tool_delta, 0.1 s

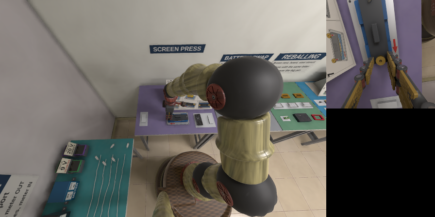R 45 740 402, 0 100 0, -10 0 -100, 33. Camera 1505, 0 85 53, 100 0 0

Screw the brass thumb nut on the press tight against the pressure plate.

R500500500500500443500
